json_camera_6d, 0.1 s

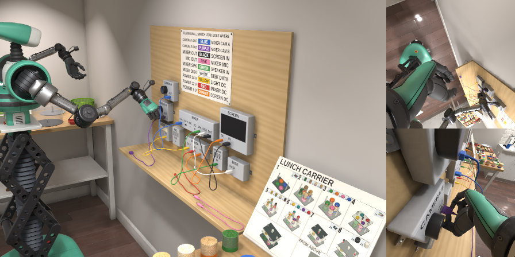R -173 -48 2091, 43 77 47, 49 24 -84, 8, tips 20 30 108, 19 61 109, 7 45 62, -10 44 55, -22 42 51. L -668 -344 2379, 78 36 -51, 6 -85 -52, 20, tips 15 -29 124, 21 -64 125, 4 -65 125, -12 -65 122, -28 -67 109. Base. Camera 737, 1 -96 -28
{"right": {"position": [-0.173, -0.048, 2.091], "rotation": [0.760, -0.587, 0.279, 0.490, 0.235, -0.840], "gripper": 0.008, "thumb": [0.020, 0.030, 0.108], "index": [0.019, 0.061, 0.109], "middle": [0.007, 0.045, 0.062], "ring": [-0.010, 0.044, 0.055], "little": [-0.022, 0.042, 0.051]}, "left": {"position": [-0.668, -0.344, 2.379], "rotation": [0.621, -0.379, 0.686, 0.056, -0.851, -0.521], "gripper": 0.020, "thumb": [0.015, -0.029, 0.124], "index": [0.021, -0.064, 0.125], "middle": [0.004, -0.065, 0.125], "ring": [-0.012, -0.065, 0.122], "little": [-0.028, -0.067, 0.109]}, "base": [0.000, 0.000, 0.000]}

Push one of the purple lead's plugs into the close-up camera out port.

{"right": {"position": [-0.171, -0.048, 2.091], "rotation": [0.764, -0.584, 0.274, 0.484, 0.238, -0.842], "gripper": 0.000, "thumb": [0.023, 0.055, 0.092], "index": [0.023, 0.038, 0.092], "middle": [0.007, 0.045, 0.062], "ring": [-0.010, 0.044, 0.055], "little": [-0.021, 0.042, 0.051]}, "left": {"position": [-0.667, -0.344, 2.378], "rotation": [0.621, -0.378, 0.686, 0.058, -0.851, -0.522], "gripper": 0.020, "thumb": [0.015, -0.029, 0.124], "index": [0.021, -0.064, 0.125], "middle": [0.004, -0.065, 0.125], "ring": [-0.012, -0.065, 0.122], "little": [-0.028, -0.067, 0.109]}, "base": [0.000, 0.000, 0.000]}
